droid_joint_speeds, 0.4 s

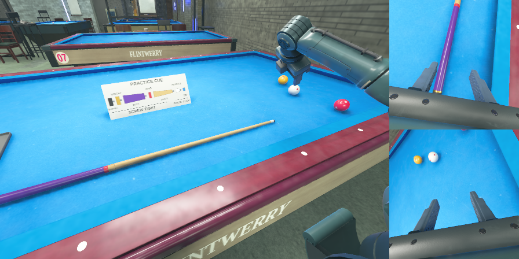R joints 103 71 -85 84 47 -94 -74, 516 -600 225, 32 -65 -69, -90 3 -44, 60. L joints 115 59 -124 73 -36 77 -87, 512 328 109, 1 -61 -79, -100 -1 0, 62. Torso joints 233. Base. Head -24 36. Camera 109 -36 416, 74 -33 -59, -41 -91 0

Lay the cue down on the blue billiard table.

[0.00, 0.00, 0.00, 0.00, 0.00, 0.00, 0.00, 0.46, 0.28, 0.18, 0.06, 0.20, -0.10, 0.19, 0.23, 0.44, 0.000, 0.000, 0.000, 0.000, 0.00, 0.00]
